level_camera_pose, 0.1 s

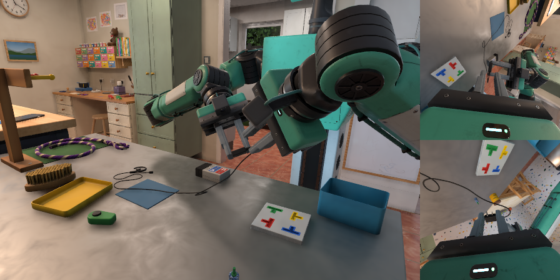R 57 161 479, 25 59 -77, 93 -37 3, 27. L 76 121 413, -33 63 70, -33 -77 55, 20. Camera 318, 0 28 96, 100 -1 0
R514540370525559423593463503027 L519530353467563570467423555020

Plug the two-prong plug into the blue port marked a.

R514540370526558423593463504019 L518533356467564569468423556020
